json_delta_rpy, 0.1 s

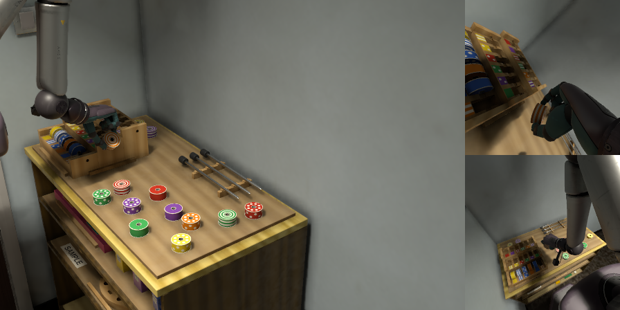R 437 60 130, 36 -4 -93, 82 49 30, 27, tips 15 16 124, 15 73 126, 7 44 65, -10 41 59, -21 41 53. Base. Camera -114 -1224 784, 54 70 -46, 79 -61 0

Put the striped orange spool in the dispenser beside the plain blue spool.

{"arm": {"position": {"x": -9.2, "y": 14.1, "z": 2.5}, "rotation": {"roll": 3.7, "pitch": 1.3, "yaw": -1.3}, "grip": 0.13}}
